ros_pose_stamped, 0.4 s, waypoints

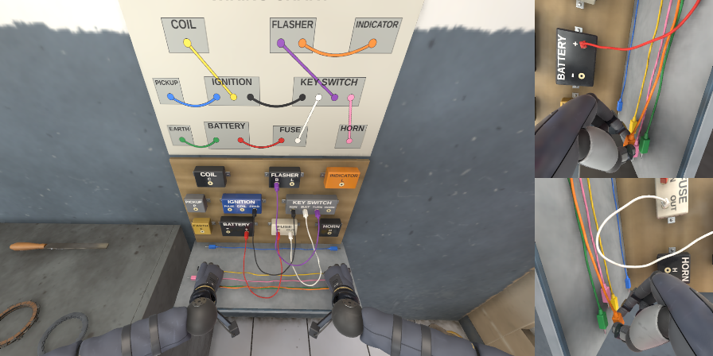R 473 -245 41, 29 -57 -76, 93 37 7, 1, tips 14 34 124, 16 57 125, 6 44 65, -10 42 58, -22 41 52. L 483 199 40, 32 54 -77, -91 41 -9, 1, tips 14 -34 124, 16 -57 126, 7 -44 64, -10 -43 57, -22 -41 52. Base. Head 0 39. Camera 136 -1 741, 78 -1 -62, -1 -100 0
right_pose: {position: {x: 0.4729, y: -0.2454, z: 0.0412}, orientation: {x: 0.536, y: 0.771, z: -0.163, w: 0.302}}
right_gripper: {position: 0.0013}
right_thumb: {thumb_x: 0.0143, thumb_y: 0.0341, thumb_z: 0.1239}
right_index: {index_x: 0.0161, index_y: 0.0565, index_z: 0.1252}
right_middle: {middle_x: 0.0063, middle_y: 0.0443, middle_z: 0.0647}
right_ring: {ring_x: -0.0103, ring_y: 0.0420, ring_z: 0.0575}
right_little: {little_x: -0.0220, little_y: 0.0411, little_z: 0.0522}
left_pose: {position: {x: 0.4828, y: 0.1992, z: 0.0405}, orientation: {x: -0.522, y: 0.784, z: 0.145, w: 0.304}}
left_gripper: {position: 0.0012}
left_thumb: {thumb_x: 0.0137, thumb_y: -0.0344, thumb_z: 0.1245}
left_index: {index_x: 0.0159, index_y: -0.0568, index_z: 0.1257}
left_middle: {middle_x: 0.0068, middle_y: -0.0443, middle_z: 0.0639}
left_ring: {ring_x: -0.0097, ring_y: -0.0426, ring_z: 0.0568}
left_little: {little_x: -0.0217, little_y: -0.0415, little_z: 0.0517}
base: {forward: 0.0000, left: 0.0000, turn_left: 0.000}
head: {pan: -0.008, tilt: 0.672}

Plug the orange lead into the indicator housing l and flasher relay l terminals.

right_pose: {position: {x: 0.3996, y: -0.2396, z: 0.0578}, orientation: {x: 0.449, y: 0.825, z: -0.128, w: 0.318}}
right_gripper: {position: 0.0000}
right_thumb: {thumb_x: 0.0164, thumb_y: 0.0483, thumb_z: 0.1199}
right_index: {index_x: 0.0185, index_y: 0.0435, index_z: 0.1202}
right_middle: {middle_x: 0.0063, middle_y: 0.0453, middle_z: 0.0631}
right_ring: {ring_x: -0.0102, ring_y: 0.0428, ring_z: 0.0560}
right_little: {little_x: -0.0220, little_y: 0.0421, little_z: 0.0512}
left_pose: {position: {x: 0.4095, y: 0.1716, z: 0.0587}, orientation: {x: -0.432, y: 0.838, z: 0.100, w: 0.318}}
left_gripper: {position: 0.0003}
left_thumb: {thumb_x: 0.0165, thumb_y: -0.0496, thumb_z: 0.1195}
left_index: {index_x: 0.0183, index_y: -0.0416, index_z: 0.1196}
left_middle: {middle_x: 0.0068, middle_y: -0.0453, middle_z: 0.0629}
left_ring: {ring_x: -0.0107, ring_y: -0.0426, ring_z: 0.0558}
left_little: {little_x: -0.0211, little_y: -0.0407, little_z: 0.0516}
base: {forward: 0.0002, left: 0.0000, turn_left: 0.000}
